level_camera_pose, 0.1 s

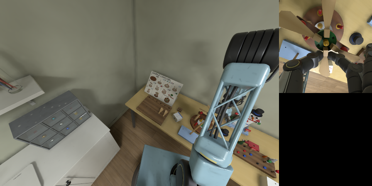R 650 746 392, 8 100 -3, 98 -8 -20, 8, tips 0 -17 176, 30 107 171, 0 14 178, -30 100 175. Base. Camera 1759, 0 73 68, 100 0 0
R662686348508600497598492480008t500500500i500500500m500500500r500500500 B500500500

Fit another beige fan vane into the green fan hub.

R662686348508600497598492480009t500499500i500500501m500501500
